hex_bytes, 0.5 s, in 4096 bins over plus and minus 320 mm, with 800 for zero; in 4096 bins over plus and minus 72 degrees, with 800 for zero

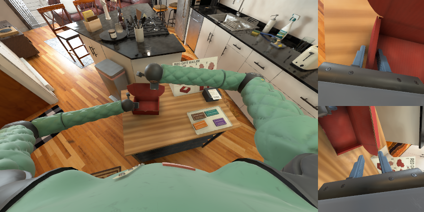R -25 493 527, -1 84 54, 1 -54 84, 37. L -210 751 539, 2 80 60, 100 0 -3, 30. Base. Head -3 54. Camera 778, 0 82 58, 100 0 0

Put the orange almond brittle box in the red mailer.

4F05D38A89898D576385C8C27EC5FE7E368F88FA7C800800800800800
